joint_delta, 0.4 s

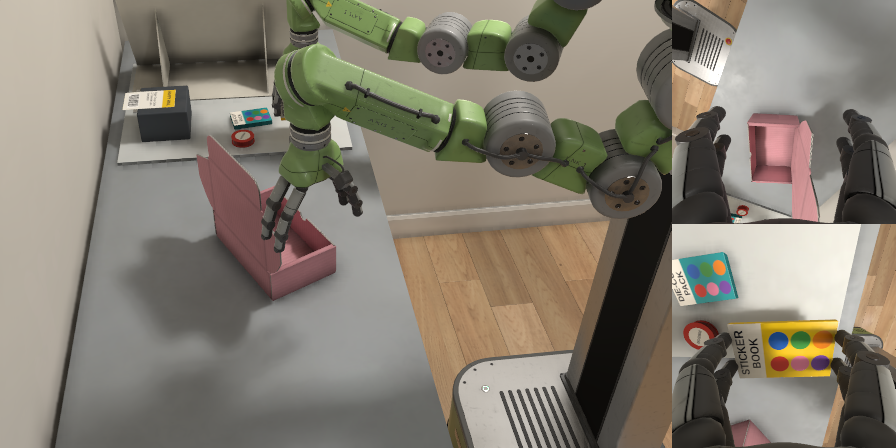R joints 28 19 51 36 130 135 -81, 551 -445 92, 0 0 -100, -100 -5 0, 115, tips 19 -66 149, 18 65 149, -18 65 149, -18 -66 148. L joints -9 20 80 12 119 148 -22, 588 116 212, 0 1 -100, 87 48 0, 126, tips 19 74 147, 18 -74 147, -18 -73 147, -18 74 147. Torso joints 707. Base. Camera 668 1069 987, -9 -77 -63, -99 12 0

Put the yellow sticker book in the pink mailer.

R500504517488485521485485t500509502i500486503m500485503r500516503 Lt500500500i500501500m500500500r500500500 B500500500
